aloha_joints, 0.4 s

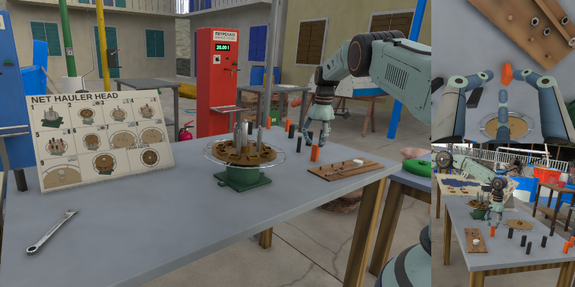R joints 48 64 40 7 72 -130, 448 -516 81, 0 1 -100, 17 99 0, 40, tips 0 -28 146, 24 14 146, -24 14 146. Torso joints 268. Base. Camera -1 500 403, 67 -67 -31, -70 -71 2
[0.835, 1.113, 0.690, 0.114, 1.249, -2.270, 0.28, 0.000, -0.028, 0.146, 0.024, 0.014, 0.146, -0.024, 0.014, 0.146, 0.268, 0.000, 0.000, 0.000]

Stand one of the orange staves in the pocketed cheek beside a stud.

[0.833, 1.129, 0.698, 0.115, 1.225, -2.271, 0.28, 0.000, -0.028, 0.146, 0.024, 0.014, 0.146, -0.024, 0.014, 0.146, 0.268, 0.000, 0.000, 0.000]
